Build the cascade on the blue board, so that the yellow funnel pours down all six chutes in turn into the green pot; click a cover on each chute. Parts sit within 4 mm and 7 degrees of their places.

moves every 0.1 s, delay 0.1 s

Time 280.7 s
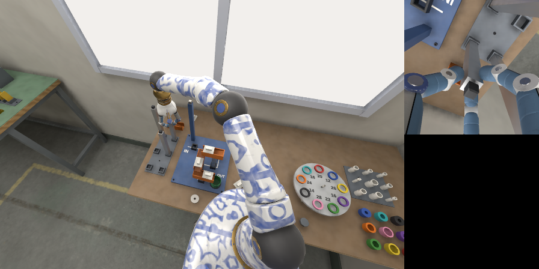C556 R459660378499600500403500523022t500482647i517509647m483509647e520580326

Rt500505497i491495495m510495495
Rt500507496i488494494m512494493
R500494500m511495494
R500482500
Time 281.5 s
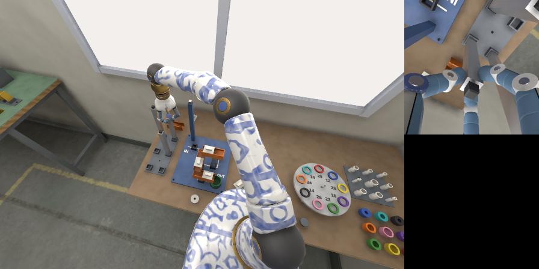C556 R460649377499600500401499514018t500484645i516508646m485508646e522574324

R509482482500485500500
R512489478499485500500
R516494476499484500500
R521497476500483500500
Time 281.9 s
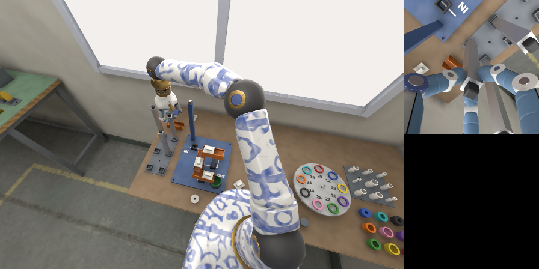C556 R464642369499600500400499491019t500483645i516508646m485508646e530564320

R525499479500482500500
R528500483499482499500e529487493
R530500486499483499500
R532499488499483500500
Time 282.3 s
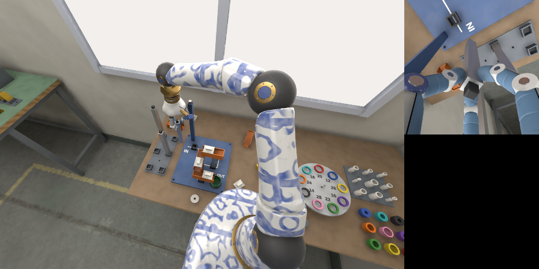C556 R475642361499600501407499464019t500483645i516508646m485508646e543557316

R532499489499483500500
R532500490499482500500
R532500491500482500500
R533500492500483499500
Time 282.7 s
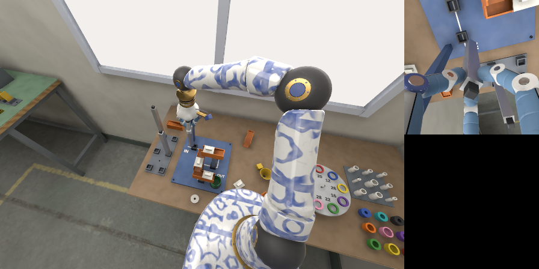C556 R487642357499600500417499444019t500483645i516508646m485508646e552553312

R533499493500483499500
R532500493499483500500e527498490
R532501493499483500500e527500490
R533502493500482500500i488497495m511496495e526500489
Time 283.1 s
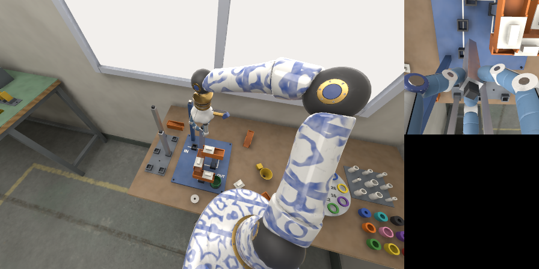C556 R502642354499600500435500424019t500483645i516508646m485508646e563550307

R532503493500482499500
R532505493500483499500
R529509494500484500500
R525512495500485500500
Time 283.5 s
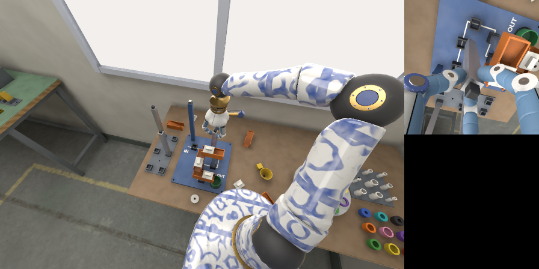C556 R518644351499600501460500408018t500484645i516508646m485507646e577551301

R518514496499488500500m512497495
R510516498500492499500
R504513499500495499500
R500506500
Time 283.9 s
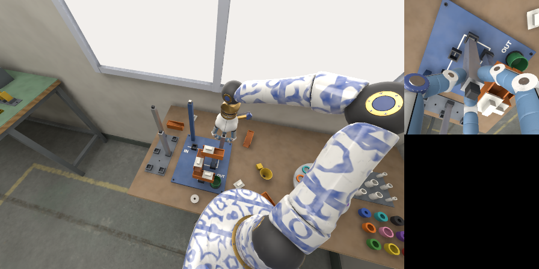C556 R524650350499600500475500403018t500484645i516508646m485508646e581553301

R500501500
Ri488497494m512497495
hold
R500500499
